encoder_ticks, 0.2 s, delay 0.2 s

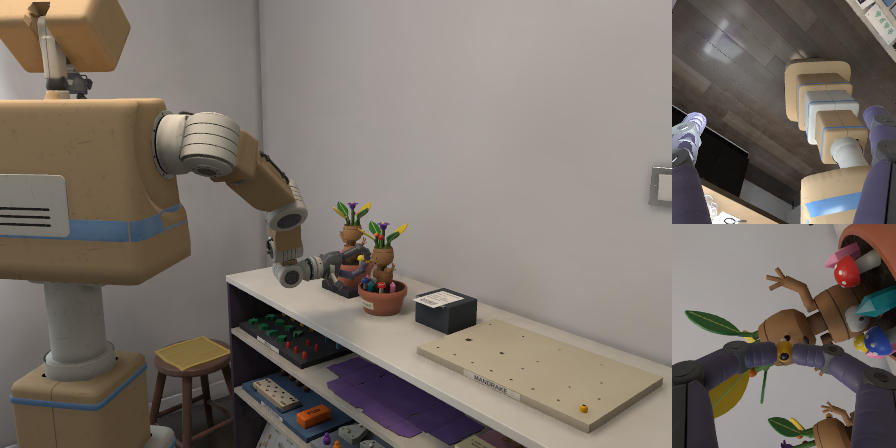R joints 62 17 -118 39 -36 -83 20, 562 -500 156, 55 -83 2, 43 27 -86, 8, tips 0 -12 130, 0 12 130. L joints 151 4 -145 70 -84 70 -143, 403 244 505, 0 0 -100, 0 -100 0, 126, tips 0 75 146, 0 -74 147. Torso joints 589. Base. Camera -912 -670 565, 96 17 -20, 17 -98 -1
2757,2238,706,2492,1643,1099,2277,8,0,-12,130,0,12,130,3771,2098,403,2844,1092,2846,418,126,0,75,146,0,-74,147,589,0,0,2048

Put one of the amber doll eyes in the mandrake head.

2764,2236,694,2479,1656,1130,2265,0,0,1,121,0,-12,113,3771,2098,404,2844,1092,2846,418,126,0,75,146,0,-74,147,589,0,0,2048
